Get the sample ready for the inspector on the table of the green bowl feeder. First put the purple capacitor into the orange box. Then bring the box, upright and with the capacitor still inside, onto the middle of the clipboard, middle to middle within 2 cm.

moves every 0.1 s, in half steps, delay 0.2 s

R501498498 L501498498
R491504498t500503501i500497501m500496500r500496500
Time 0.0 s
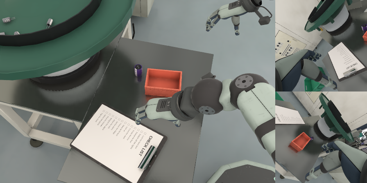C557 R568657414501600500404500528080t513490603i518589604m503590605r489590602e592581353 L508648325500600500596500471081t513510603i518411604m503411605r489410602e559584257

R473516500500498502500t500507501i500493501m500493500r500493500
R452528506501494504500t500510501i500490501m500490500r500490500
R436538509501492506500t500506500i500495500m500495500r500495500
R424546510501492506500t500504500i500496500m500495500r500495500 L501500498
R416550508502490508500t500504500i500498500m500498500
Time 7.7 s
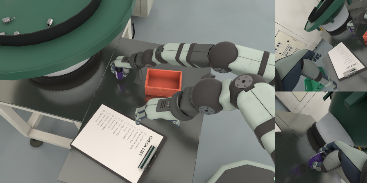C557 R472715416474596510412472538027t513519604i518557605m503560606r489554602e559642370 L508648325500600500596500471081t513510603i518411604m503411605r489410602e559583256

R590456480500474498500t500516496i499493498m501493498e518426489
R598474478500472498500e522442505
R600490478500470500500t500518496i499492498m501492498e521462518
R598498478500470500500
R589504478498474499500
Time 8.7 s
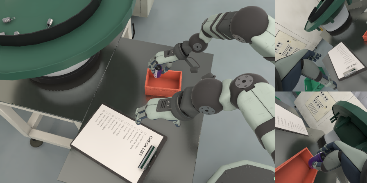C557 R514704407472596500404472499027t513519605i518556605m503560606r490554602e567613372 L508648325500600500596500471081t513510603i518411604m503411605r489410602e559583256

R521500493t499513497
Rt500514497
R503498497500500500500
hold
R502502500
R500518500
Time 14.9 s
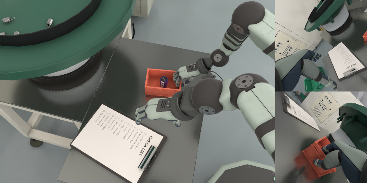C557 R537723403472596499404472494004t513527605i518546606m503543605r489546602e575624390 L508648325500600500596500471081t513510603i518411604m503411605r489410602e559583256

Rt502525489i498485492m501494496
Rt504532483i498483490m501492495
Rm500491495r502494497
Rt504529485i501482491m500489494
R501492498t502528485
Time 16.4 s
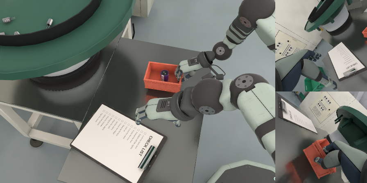C557 R537713403473596498404473495000t515531603i517545605m502541604r490538601e576614387 L508648325500600500596500471081t513510603i518411604m503411605r489410602e559583256

R501496498t500528486m502491495
hold
R495498489
R483498473
R471496456
R458496438502498501500t499528486m499490494
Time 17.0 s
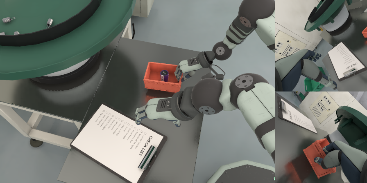C557 R536713402472596498404472495000t515531604i517545605m505541605r490538602e576614386 L508648325500600500596500471081t513510603i518411604m503411605r489410602e559583256

R449496426503500503500
R443496417503500503500e461494425
R439496412503500503500
R439498410503500503500
R439496412503500503500
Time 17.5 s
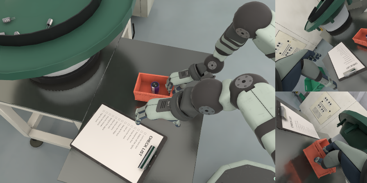C557 R524713386471596499404471495000t515531604i517545605m505541605r490538602e568612373 L508648325500600500596500471081t513510603i518411604m503411605r489410602e559583256

R440496414503500503500
R440498414501500506500e489496439
R439498412501498506500e495496464
R442498413t498528485m499489493e498498482
R443498417503500503500e496506493
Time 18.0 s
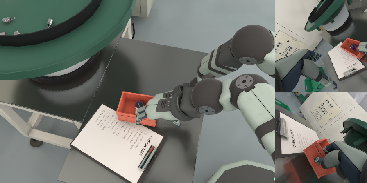C557 R507713363469595500405469494000t515531604i517545605m505541605r490538602e563610352 L508648325500600500596500471081t513510603i518411604m503411605r489410602e559584256

R449504426e491518496
R456514439e485530487
R468526454e481538488
R482534469e481544507
R492532483500498502500e485540516
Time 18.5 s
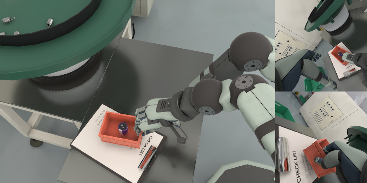C557 R492715342467594501406467494000t515531604i517545605m505541605r490539602e561613348 L508648325500600500596500471081t513510603i518411604m503411605r489410602e559584256

R499526494
R501514498
R502506500t498527486
hold
hold
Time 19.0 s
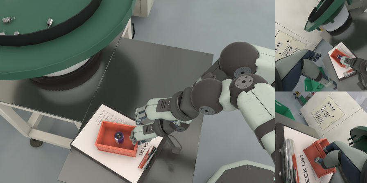C557 R489722338466594501406466493000t515531604i517545605m505541605r490539602e558621349 L508648325500600500596500471081t513510603i518411604m503411605r489410602e559584256

R502504500t498521491i499485493m500491495r500498499
Rt499507497i500495498m500497498r500499500
Rt500499500i499500500m501500500r500501500
Ri498501500m502501500
Rm501501500r500501500
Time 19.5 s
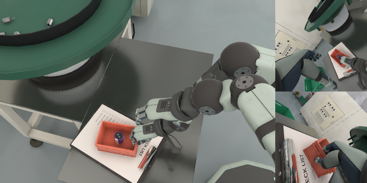C557 R489722338466594501406466493000t515531604i519545605m503541605r489539602e558621349 L508648325500600500596500471081t513510603i518411604m503411605r489410602e559584256

R504502499t499500500i500501500m500501500r500502500
Rt499498500i500503500m500503500r500503500
Rt499493500i500508499m500508499r500507500
Rt498489500i500511499m500514499r500515500
R502496500t498489500i500511500m499515500r500519501
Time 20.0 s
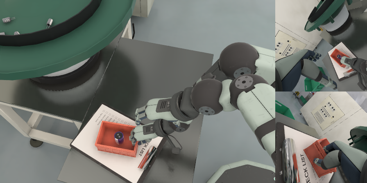C557 R489722338466594501406466493004t515529604i517548606m505544605r489541602e558621349 L508648325500600500596500471081t513510603i518411604m503411605r489410602e559584256

R502482500t499489501i500511501m499513501r500513500
R502462500t499490501i500510501m499511501r500512500
R504440501t500489500i500510500m500511500r500511500
R511426503t500489500i500511500m500511500r500513500
R533424508i500509500m500509500r500510500
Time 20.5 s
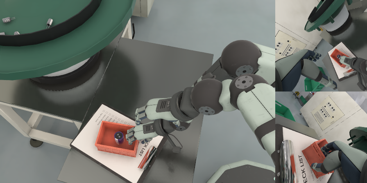C557 R489719338466594501406466493038t513513605i517564606m504563605r489562602e559618349 L508648325500600500596500471081t513510603i518411604m503411605r489410602e559584256

R553430514500502498500t500496500
R559444514t500499500r500503500
R555456513
R547466513
R537472509
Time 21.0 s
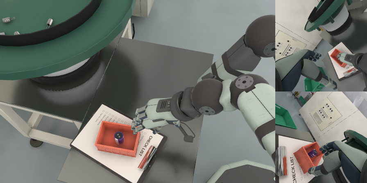C557 R498701340467594500406467494060t512502605i517576606m504576605r489576602e569600351 L508648325500600500596500471081t513510603i518411604m503411605r489410602e559584256

R522484505
hold
hold
hold
hold
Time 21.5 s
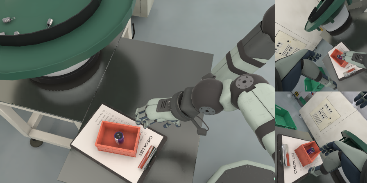C557 R506695342467594500406467494060t512503605i517576606m504576605r489576602e575594353 L508648325500600500596500471081t513510603i518411604m503411605r489410602e559584256

hold
R500500502
hold
hold
R501498498
hold
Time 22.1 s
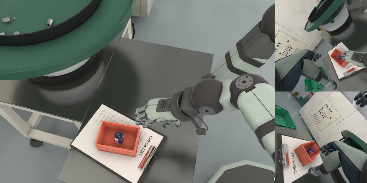C557 R506695343467594500406467494060t512503605i517576606m504576605r489576602e575594353 L508648325500600500596500471081t513510603i518411604m503411605r489410602e559584256

hold
hold
hold
hold
hold
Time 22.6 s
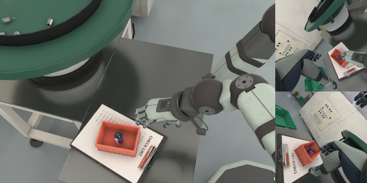C557 R506695343467594500406467494060t512503605i517576606m504576605r489576602e575594353 L508648325500600500596500471081t513510603i518411604m503411605r489410602e559584256

hold
hold
hold
hold
hold
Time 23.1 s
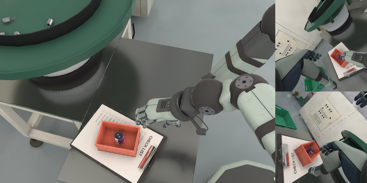C557 R506695343467594500406467494060t512503605i517576606m504576605r489576602e575594353 L508648325500600500596500471081t513510603i518411604m503411605r489410602e559584256

done
